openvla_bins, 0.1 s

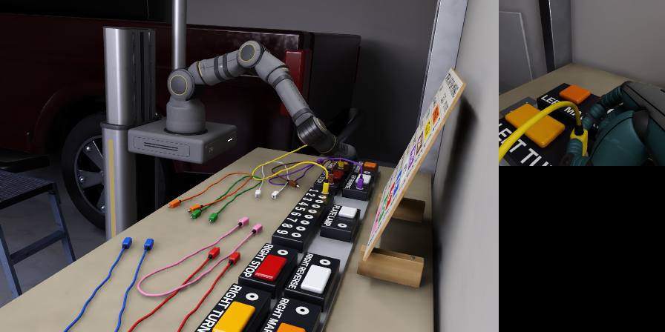R 286 -13 1373, 5 47 88, 100 4 -8, 4, tips 15 27 90, 16 49 91, 6 37 53. Base. Camera 432, 6 -95 -29

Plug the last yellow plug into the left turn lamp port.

128 130 128 128 128 128 0 128 128 128 128 128 128 128 128 128 128 128 128
